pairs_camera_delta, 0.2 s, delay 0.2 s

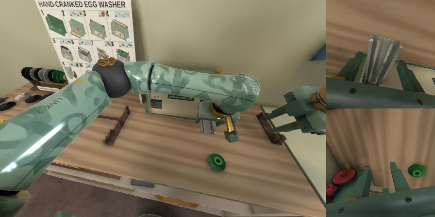R 355 48 351, -9 47 88, -11 87 -48, 37. L 178 53 433, 6 43 90, -98 -13 13, 69. Base. Head 11 45. Camera 454, 0 -71 -71

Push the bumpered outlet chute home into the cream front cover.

R: position x=+0 y=+0 z=+0 | L: position x=-51 y=-20 z=-16 rotation rx=-0.1 ry=+0.1 rz=+0.0 | base forward=+0 left=+0 turn_left=+0.0
